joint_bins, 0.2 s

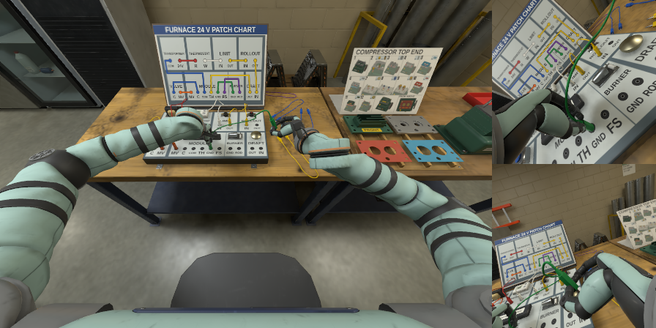R joints 41 48 -39 131 35 -81 150, 497 -81 236, 44 77 -47, 86 -50 0, 3, tips 17 27 90, 16 47 92, 5 37 53. L joints 64 46 -63 92 62 -80 87, 581 151 84, 0 0 -100, -100 0 0, 2, tips 13 -32 105, 20 -48 106, 5 -46 105. Torso joints 274. Base. Head 0 49. Camera 116 0 572, 59 0 -81, 0 -100 0

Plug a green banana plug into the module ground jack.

128 128 128 129 128 127 128 0 128 128 128 128 128 128 128 128 128 128 128 128 129 128 127 128 103 128 139 128 128 119 128 128 116 126 128 128 128 128 128 128
